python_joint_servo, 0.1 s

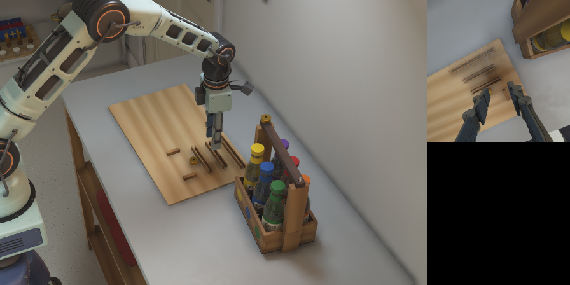R joints -9 46 1 84 -1 51 20, 591 102 142, -1 0 -100, -16 -99 0, 40. Torso joints 435. Base. Camera 35 -1055 1309, 32 66 -68, 91 -41 3
arm.servo_j([-0.163, 0.795, 0.025, 1.466, -0.022, 0.890, 0.356])
arm.gripper.move(0.040)
torso.move(0.435)
base.move(0.000, 0.000, 0.000)

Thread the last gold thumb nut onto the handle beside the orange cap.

arm.servo_j([-0.202, 0.831, 0.044, 1.527, -0.045, 0.793, 0.329])
